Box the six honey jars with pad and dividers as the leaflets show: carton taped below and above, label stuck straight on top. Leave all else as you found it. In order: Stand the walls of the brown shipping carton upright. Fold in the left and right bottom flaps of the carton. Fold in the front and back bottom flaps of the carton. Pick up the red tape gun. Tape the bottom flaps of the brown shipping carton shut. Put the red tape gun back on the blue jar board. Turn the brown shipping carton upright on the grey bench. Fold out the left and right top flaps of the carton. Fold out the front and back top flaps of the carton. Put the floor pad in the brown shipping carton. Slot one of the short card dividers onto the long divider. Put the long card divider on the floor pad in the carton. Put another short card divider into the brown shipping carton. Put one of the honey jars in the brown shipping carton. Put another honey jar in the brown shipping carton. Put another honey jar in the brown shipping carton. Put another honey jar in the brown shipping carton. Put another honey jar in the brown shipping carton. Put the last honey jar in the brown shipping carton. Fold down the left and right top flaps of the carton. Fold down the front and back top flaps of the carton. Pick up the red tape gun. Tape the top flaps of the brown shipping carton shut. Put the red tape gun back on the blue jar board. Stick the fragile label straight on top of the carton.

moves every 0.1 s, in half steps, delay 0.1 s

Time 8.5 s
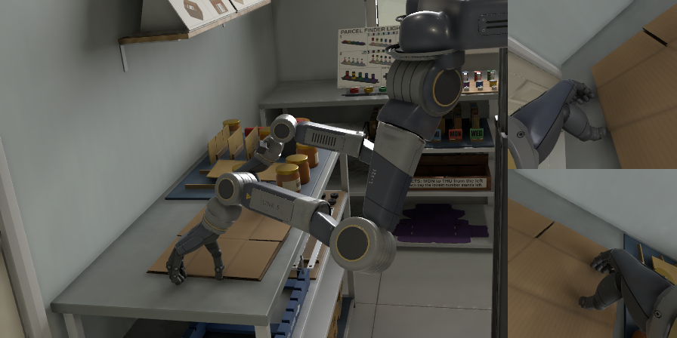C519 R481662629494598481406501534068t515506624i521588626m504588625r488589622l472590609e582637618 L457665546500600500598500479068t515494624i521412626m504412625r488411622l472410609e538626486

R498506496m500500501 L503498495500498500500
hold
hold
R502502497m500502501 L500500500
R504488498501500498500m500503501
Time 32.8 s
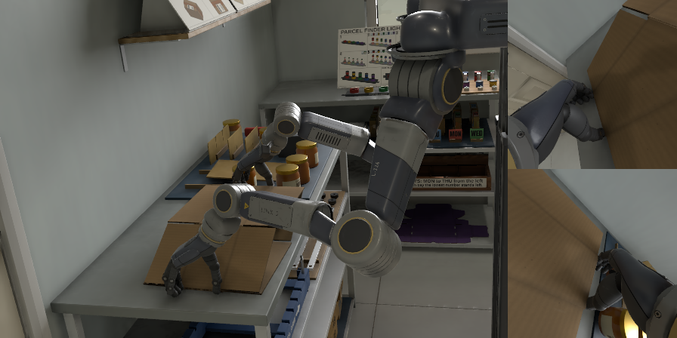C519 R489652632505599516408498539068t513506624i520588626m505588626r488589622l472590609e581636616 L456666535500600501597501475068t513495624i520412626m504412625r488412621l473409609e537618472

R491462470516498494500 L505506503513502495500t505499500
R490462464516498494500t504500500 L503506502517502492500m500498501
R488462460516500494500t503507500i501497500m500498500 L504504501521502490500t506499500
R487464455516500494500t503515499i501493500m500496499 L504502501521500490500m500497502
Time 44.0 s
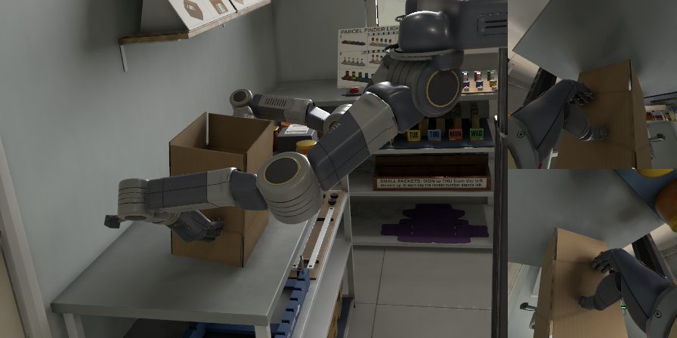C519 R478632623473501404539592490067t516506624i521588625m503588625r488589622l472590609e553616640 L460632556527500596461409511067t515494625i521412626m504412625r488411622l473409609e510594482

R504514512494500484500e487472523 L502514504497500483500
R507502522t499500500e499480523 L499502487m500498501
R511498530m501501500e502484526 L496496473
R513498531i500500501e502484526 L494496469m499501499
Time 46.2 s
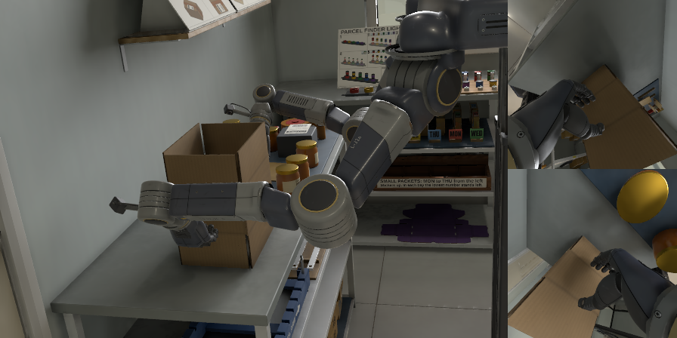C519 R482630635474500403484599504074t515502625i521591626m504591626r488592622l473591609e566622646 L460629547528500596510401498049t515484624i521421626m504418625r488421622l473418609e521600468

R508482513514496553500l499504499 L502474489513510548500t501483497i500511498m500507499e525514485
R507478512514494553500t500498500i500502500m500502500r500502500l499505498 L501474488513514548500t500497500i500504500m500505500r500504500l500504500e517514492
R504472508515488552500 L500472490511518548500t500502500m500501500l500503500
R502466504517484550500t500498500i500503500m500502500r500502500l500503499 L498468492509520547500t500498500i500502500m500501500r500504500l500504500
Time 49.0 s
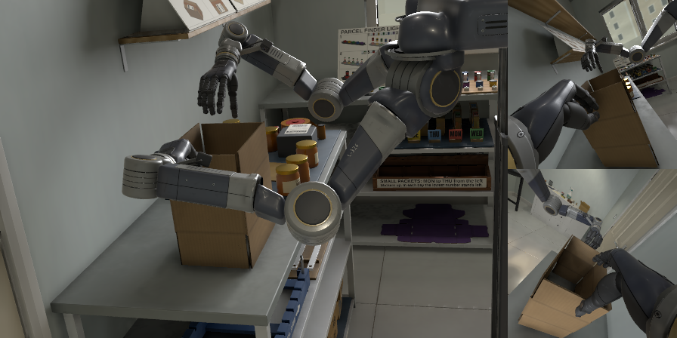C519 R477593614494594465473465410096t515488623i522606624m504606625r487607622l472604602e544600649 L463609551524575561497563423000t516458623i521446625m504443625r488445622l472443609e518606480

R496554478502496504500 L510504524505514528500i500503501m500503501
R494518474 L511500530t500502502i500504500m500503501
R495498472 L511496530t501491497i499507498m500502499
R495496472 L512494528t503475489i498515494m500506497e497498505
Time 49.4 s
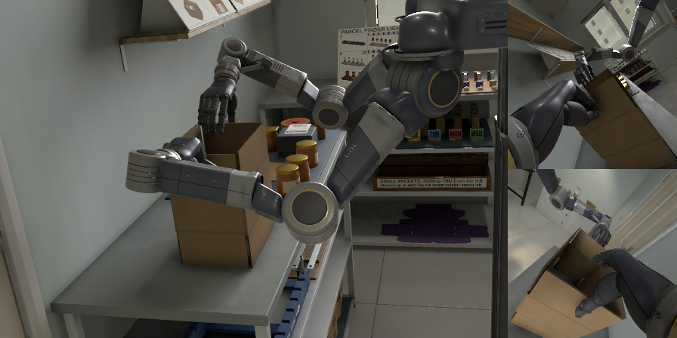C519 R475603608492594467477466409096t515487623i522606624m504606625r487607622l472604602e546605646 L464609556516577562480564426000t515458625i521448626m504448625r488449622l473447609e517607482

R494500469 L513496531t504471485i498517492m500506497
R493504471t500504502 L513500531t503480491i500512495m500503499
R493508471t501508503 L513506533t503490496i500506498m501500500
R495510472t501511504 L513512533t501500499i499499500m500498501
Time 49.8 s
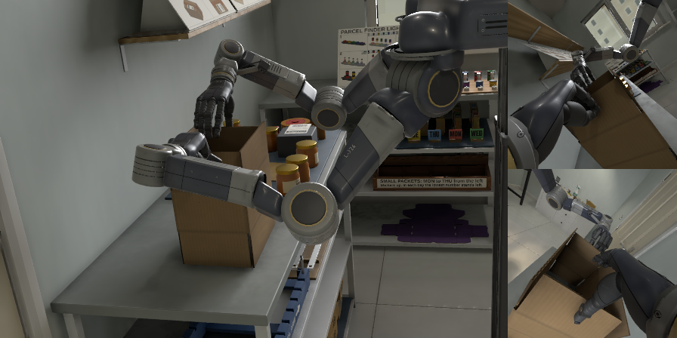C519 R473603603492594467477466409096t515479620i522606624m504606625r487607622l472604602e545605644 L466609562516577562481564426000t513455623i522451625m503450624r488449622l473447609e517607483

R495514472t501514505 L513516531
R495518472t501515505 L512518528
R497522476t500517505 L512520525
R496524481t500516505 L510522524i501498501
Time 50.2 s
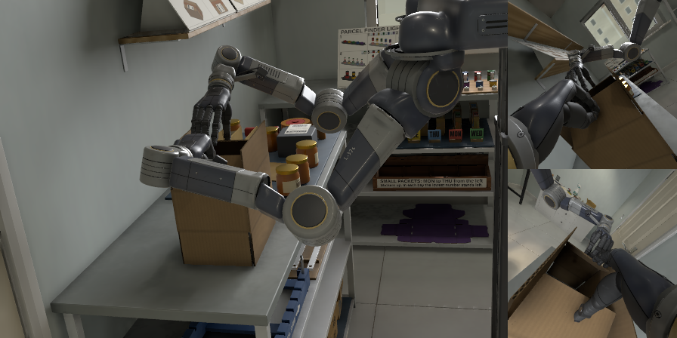C519 R472607597492594468477467409096t515483621i522606624m504606625r487607622l472604602e544606641 L468612568516577562481564426000t513458623i522450625m504449625r488449622l473447609e518610486

R497528483t500514504 L510524521t503482493i499508497m501504498
R500526490t500511503 L509524516t505469484i498517492m501508496
R504502508 L501506498t507464478i497521489m501511494
R509474523 L495484482t507468480i499522489m501511494
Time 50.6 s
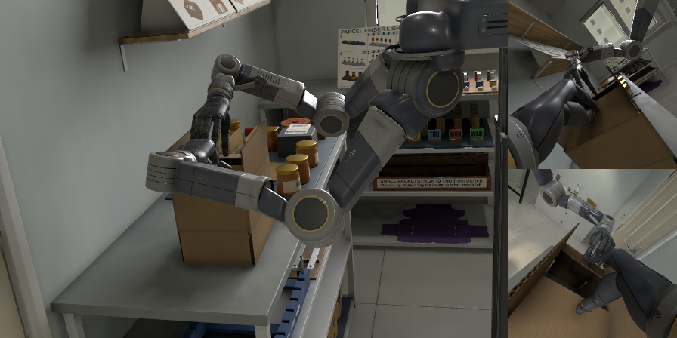C519 R471611595492594468477467409096t515493625i522606624m504606625r487607622l472604602e545608640 L469616571516577562480564426000t512452621i519449625m504448625r488449622l473447609e519612488

R511460530t501502501 L492474473i500522489e491482484
R512462525503500499500t501498500 L493470468t509469481
R504472498514500490500t501496499 L490466462
R495484468529498479500t501495499 L487460452
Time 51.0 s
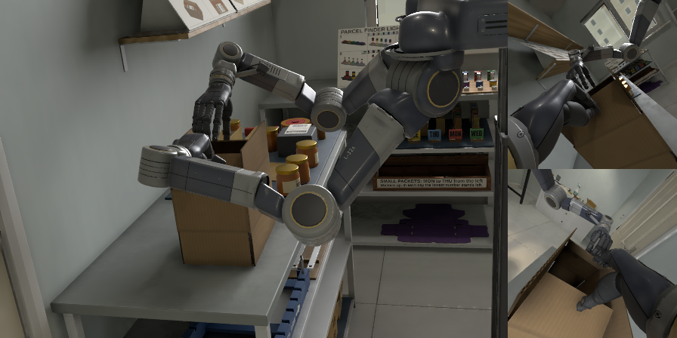C519 R473604600493595469476469408095t515496625i522606624m504606625r487607622l472604602e544605642 L467610565516577562481564426000t512449621i521452624m503447625r488449622l473447609e518609485

R490490444538496473500t500495499 L483454440
R489494439538496473500t500495499 L484446435499500502500
R493496461524498483500t500497499 L507432468495496511500t506476486i499515493m501510495e495470472
L536426510490494522500t505484491i500510496m501507497e505482472
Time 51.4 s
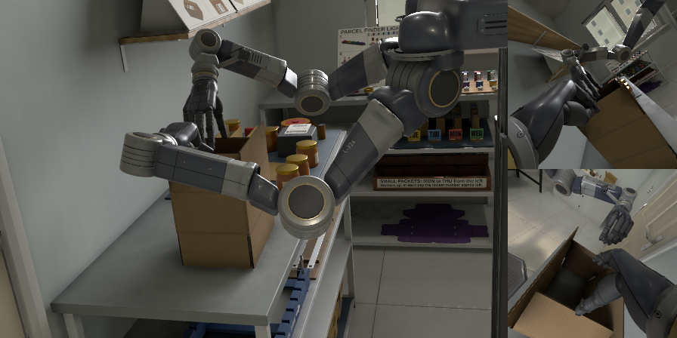C519 R471602590513599495476499403096t515489623i522606624m504606625r487607622l472604602e533591636 L463599552514577562480563425000t512449621i521452624m503446625r488449622l473447609e515603481

Rt500499500 L562448540485490533500t504492495i501506498m501505498e517502475
L576476552480488540500t503500499i501502500m501503499e526516476
L580492550481486542500t500506501i499497501m500501500e526516479
L579498547481486545500e521510480
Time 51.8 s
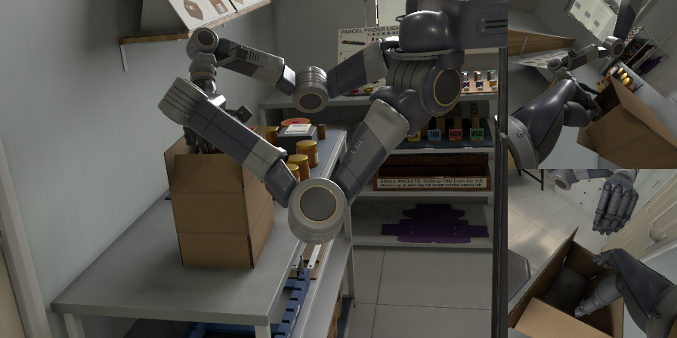C519 R471602590514599496475500403096t515488623i522606624m504606625r487607622l472604602e532589635 L476591560488585551472546416000t513451621i523452625m503447626r488449622l473447609e519603474

L579500547480486547500
L580502550480488547500
L580502553481488545500
L577506550481488545500
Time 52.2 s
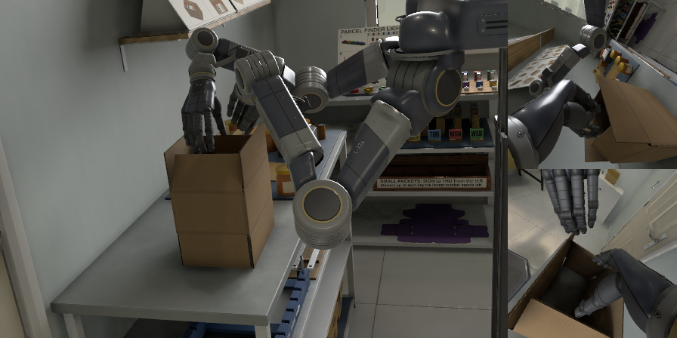C519 R471602590514599496475500403096t515488623i522606624m504606625r487607622l472604602e532589635 L492591570453581535469522408000t512453621i523452625m503447626r488449622l473447609e521603471

L567522544483488539500i501498501
L556542536487490533500
R503500499 L541570525491492523500t500503501
L528584516494494515500
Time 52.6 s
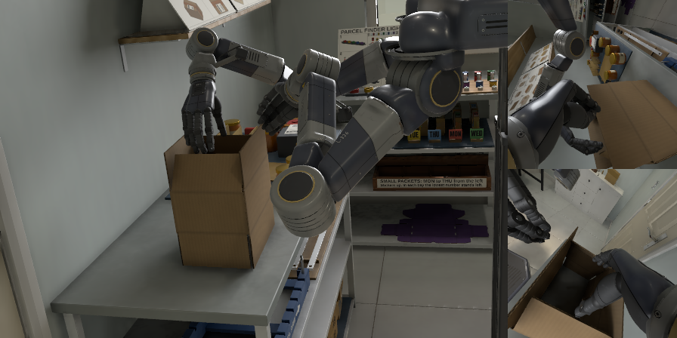C519 R471602590514599496475500403096t515488623i522606624m504606625r487607622l472604602e532589635 L504598579430568522473503404000t512453621i523451625m503447626r488449622l473447609e514599478

L517554507496498509500
L508516503t500502500
hold
L500500500m501501499
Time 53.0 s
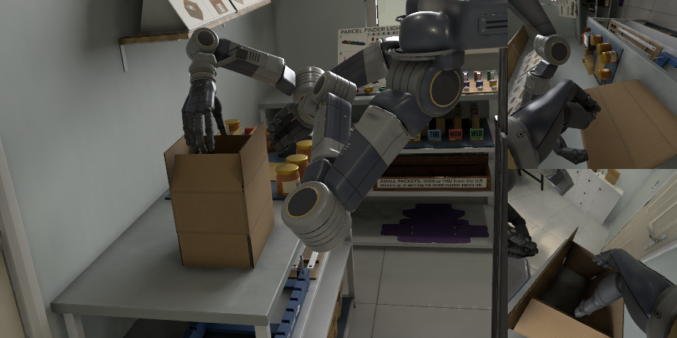C519 R471602590514599496475500403096t515488623i522606624m504606625r487607622l472604602e532589635 L507607580426564519475500403000t512454621i524450626m503447626r488449622l473447609e519607480

hold
hold
Rt500497499i500504498m500502499 Lt500501501m500501500
Rt499489495i500513493m500509495r500504497l500502499
Rt498482490i499518489m500515491r500511493l499507495
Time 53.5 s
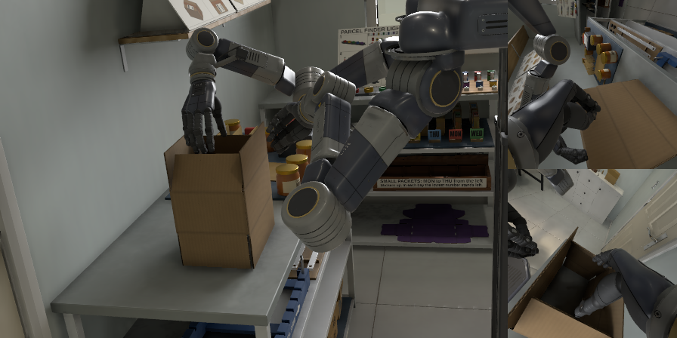C519 R471602590514599496475500403096t515487623i522606624m504607625r487607622l472604602e532589635 L507607580426565519475500403000t512454621i524450626m503447625r488449622l473447609e519607480

Rt502481486i499516488m500515489r500519487l498515488
Rt502487488i500512489m500514488r501515489l498516485 Li499500500
Rt500493493m500510491
Rt498498497m500506495r500506494
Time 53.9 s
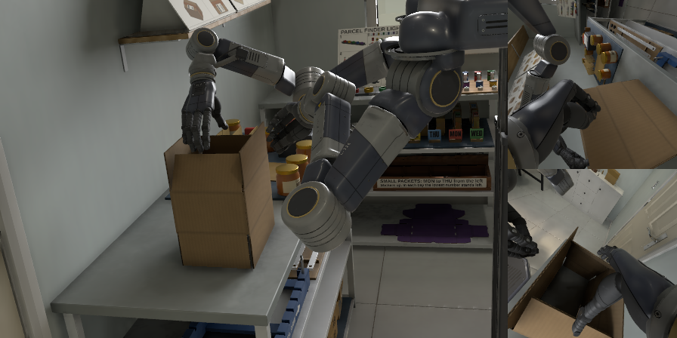C519 R471602590514599496475500403096t516466609i521626610m504624613r487625610l471617592e532589635 L507607580426565519475499403000t512454621i523450626m503447626r488449622l473447609e519607480

Rt499499499l499504496
R503506499 L500500500
R503540499502498501500l499504495 L491500503502498501500
R503574499503496499500l499503496e513530502 L483500508502494501500
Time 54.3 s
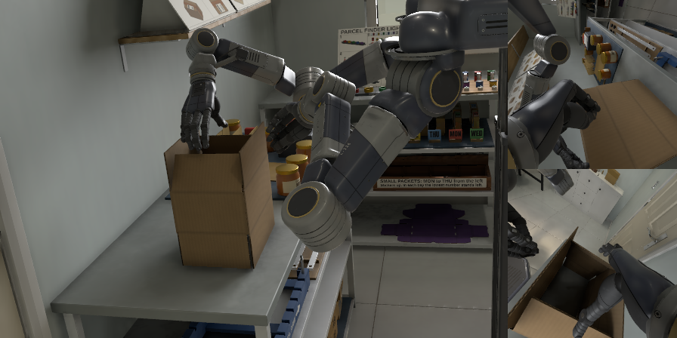C519 R471603590514599496475500403096t515464606i521630607m504630608r487630604l470622587e532589635 L507608580426565519475499403000t512454621i523449626m503447626r488449622l473447609e519607480

R503580499e515532503 L487500508
R502572501
R503568502m500499501
R503570502t500501500m500498502r500500501 L503498499m501502499
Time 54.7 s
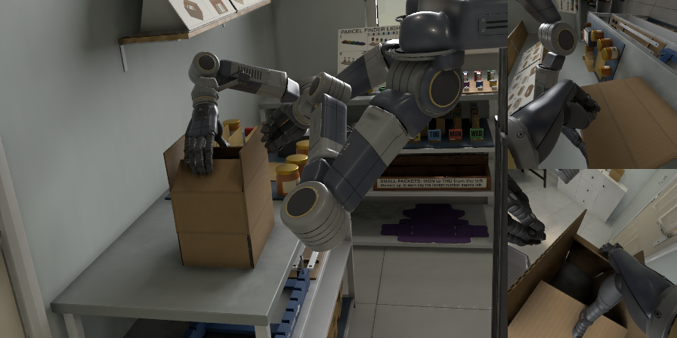C519 R471618589514599497477500403096t515463606i521630606m504632607r487631604l470623586e535596635 L504608581425564517478500403000t512454621i523449626m503447626r488449622l473447609e519608481

R502578504t499501501
R504586505i500499501m499494505
R504578505t498502502m499491507
R503564502m499494505
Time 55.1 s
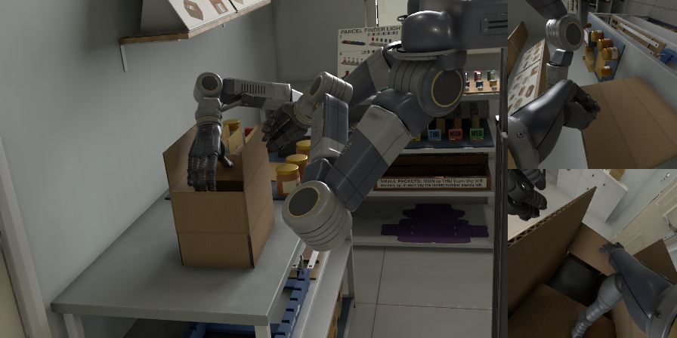C519 R471631590513599496477499403096t516463605i521630607m505633606r488631604l470623586e538602634 L504608581425564517478500403000t512454621i523449626m504447626r488449622l473447609e519608481

R504554501t498502501m500499500 Li500501499m500501499
R504544501t499501501m500502498
R504526501 Li500501500
hold
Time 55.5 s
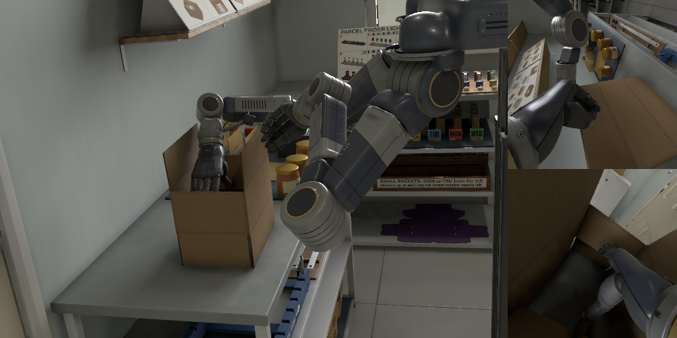C519 R471643590514599497477501403096t514465606i521629607m504629609r488630605l470623585e540606633 L504608581425564517478500403000t512454621i523450625m504447625r488449622l473447609e519608481

R502502501
Rt501499500r500501499
hold
Rt501499499r499502498
Rt501499499
Rm500501500
Rt501498499
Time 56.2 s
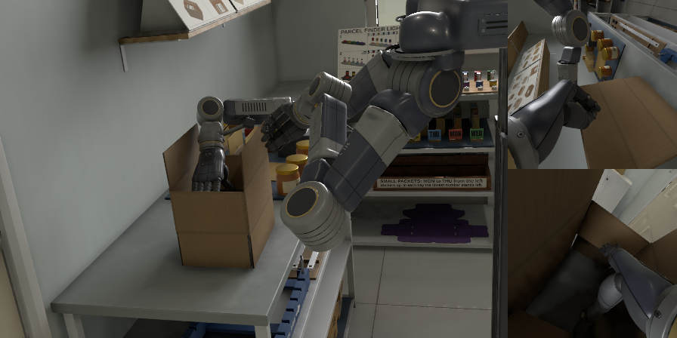C519 R471644590514599498477501403096t515465607i521629607m504630608r488630605l470624585e540606633 L504608581425564517478500403000t513454621i523450626m504447625r488449622l473447609e519608481

hold
Rt501498498
Rm500501499r499502499
hold
Rt499498498
Rr500503499
R503490499
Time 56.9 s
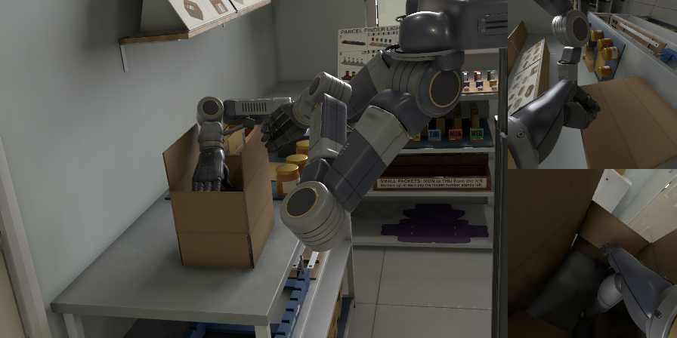C519 R471644590514599498477501403096t515464606i521629607m504631608r487630605l469624585e540606633 L504608581425564517478500403000t512454621i523450626m504447625r488449622l473447609e519608481

R503448499
R501402498t499499499
R503382499r500502498e475452512
R503380499t500499499e473444511
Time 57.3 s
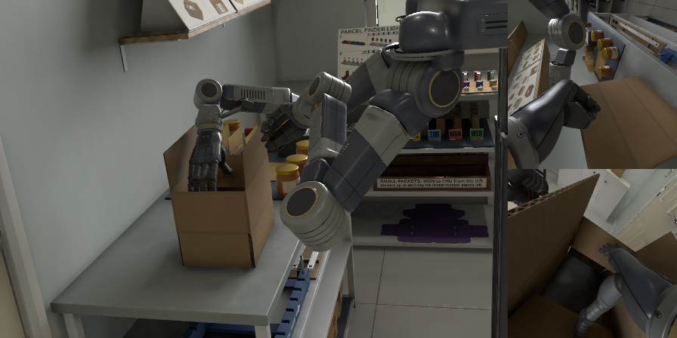C519 R471630590514599498477501403096t514463606i521629607m504631608r487632604l469624585e538603633 L504608581425564517478500403000t512454621i523450626m504447625r488449622l473447609e519608481

R503380499500498500500t502500500m500499501r500499500
R500382500r500498501
R488398504501500506500
R468420507502500511500 Li499501499
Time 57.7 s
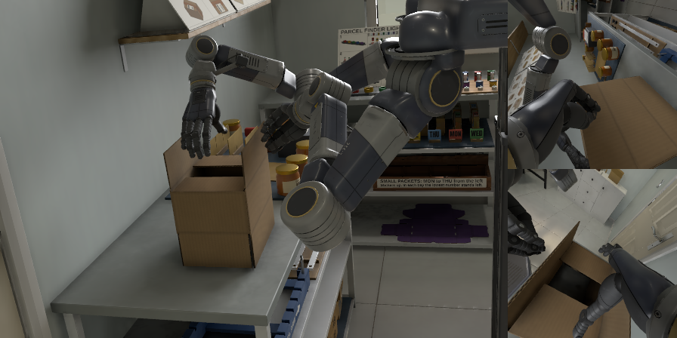C519 R470604590513599498478501403096t515463606i521629607m504630608r487632604l469624585e532590635 L504608581425564517478500403000t513454621i523450626m504447625r488449622l473447609e519608481

R434454518505500521500
R407486526506500531500
R400504529506500533500
R409518527507500532500
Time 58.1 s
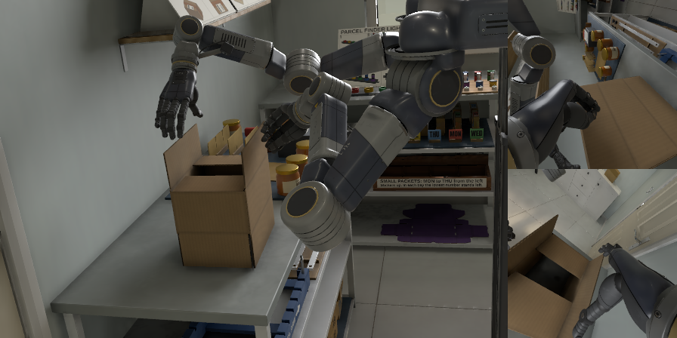C519 R453596594496600501478500403096t515463606i521629607m504630609r487631604l469624585e527577632 L504608581425564517478500403000t512454621i523450625m504447625r488449622l473447609e519608481

R444556518507500522500
R480588508
R497566505
R501524503
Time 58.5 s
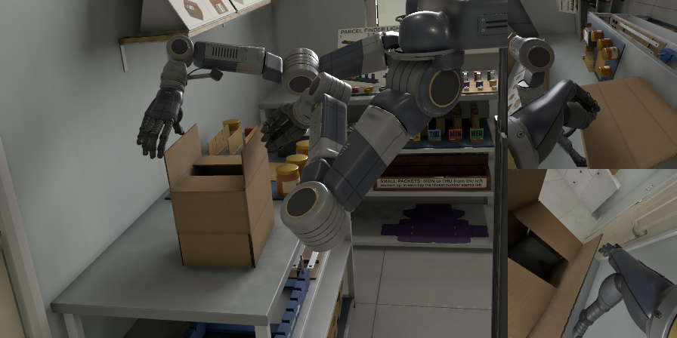C519 R442609598484599505478501403096t515463606i521629607m504630609r487631604l469624585e526576628 L504608581425564517478500403000t512454621i523450625m504447625r488449622l473447609e519608481

R504502501
hold
hold
hold
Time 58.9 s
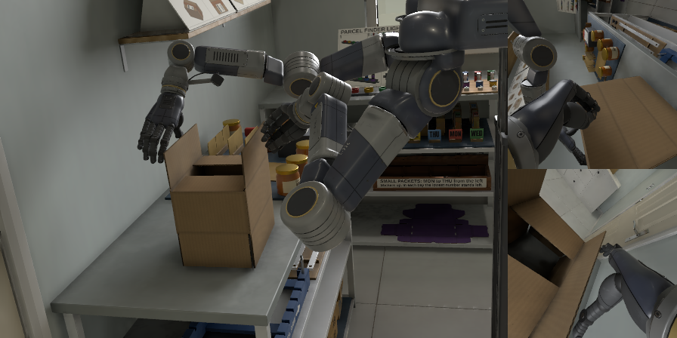C519 R442610598483599505478501403096t515463606i521629607m504630609r487631604l469624585e527578628 L504608581425564517478500403000t512454621i523450625m504447625r488449622l473447609e519608481

hold
L502500501t500501500m500501500
L502500501i500501500
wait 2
R518498495499498502500 L489498509501498498500
R533498491e514534526 L475498515e488490507
R536498493 L468496515m500501499e486484503
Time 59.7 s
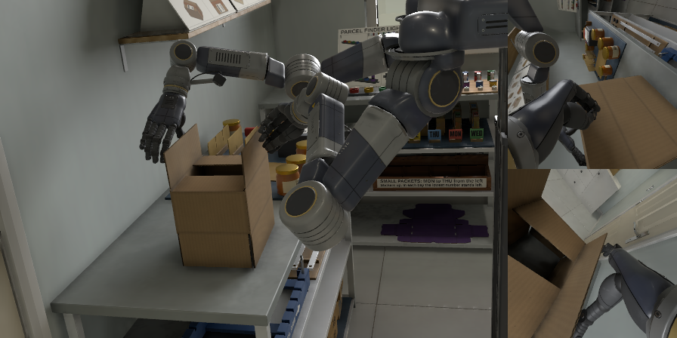C519 R444610597483598504478500402096t515463606i521629607m504630609r487631604l469624585e527580629 L502608582426565517478501402000t512455621i523450625m504447626r488449622l473447609e518607481

R535496495 L463492511e488484499
R533498494498498499500i501501500 L460496509e492488497
R533502494 L459502506i499502500
R533504494t501500501 L461506505
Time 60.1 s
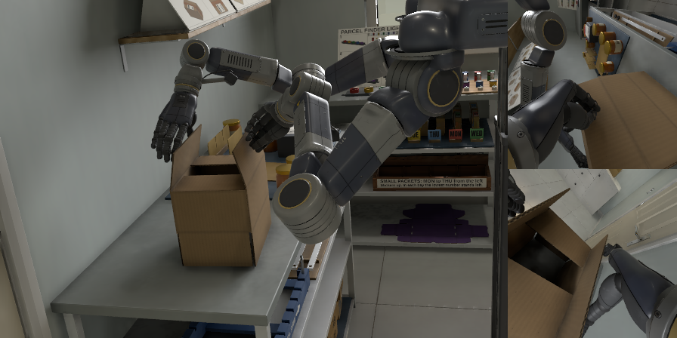C519 R451610596483598504478500402096t514464606i519630607m504630609r487631604l469624585e531586635 L494607585426565517478501402000t512455621i523450626m504447625r488451621l473447609e516604482

R534506492 L462510506
R534512492t504500500i504500499 L468514505m500501500
R533516494t505500500i505500499 L472516505
R531520494t506500500i506500500 L473518504
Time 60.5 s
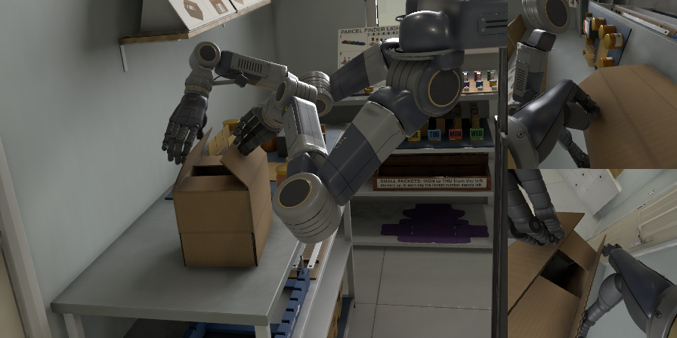C519 R457612594483598504478500402096t511464606i518630607m504630609r487631604l469624585e534593637 L487609586426565518478501402000t512456621i522451625m504448625r488449622l473447609e516604481

R528524495t507500500i507500501 L474522502
R523530494t507500500i507500501 L474524502
R521532495t507500500i507499501 L477528501i501498501
R517534497t506500500 L480530501
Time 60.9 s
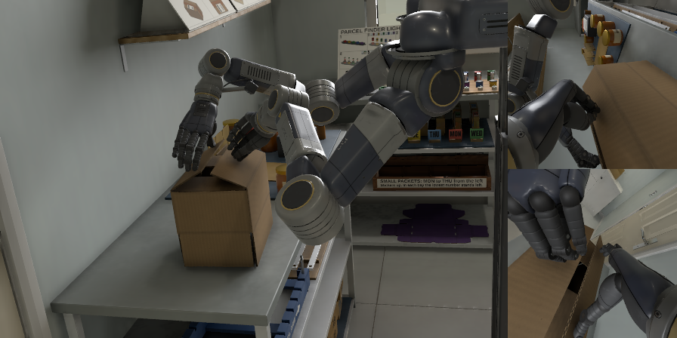C519 R462616593483598503479499402096t514463606i520631606m504630609r487631604l469624585e538599638 L483613587426565518478501402000t512457621i522452625m504448625r488449622l473447609e516605481

R512534496 L484530501
R508522498 L490522500
Ri503498502
R503506499i502498502
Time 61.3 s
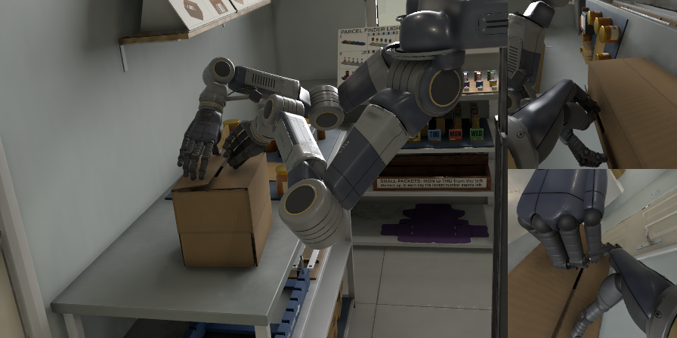C519 R464621593483598503479499402096t517463605i523631606m504630609r487631604l469624585e540603638 L480617588426564517478501402000t512456621i522452625m504448625r488449622l473447609e518607481

R500502500t502501501 L503504499
R489488502i501498502 L512492496
R478470504t500502502i500498502 L523476494
R474460506 L532468493
